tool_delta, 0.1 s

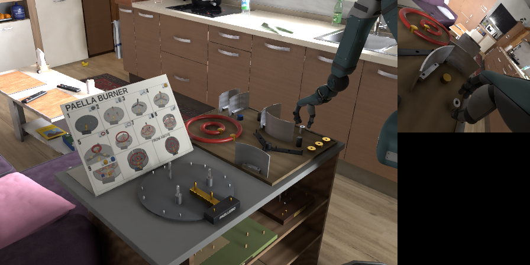R 429 697 1429, 1 100 0, -57 1 82, 36, tips 15 22 125, 24 72 126, 6 73 126. Base. Camera 751, 0 46 89, 100 -1 0

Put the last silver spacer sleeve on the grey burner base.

R500500516500500500499t500500500i500500500m500500500 B500500500
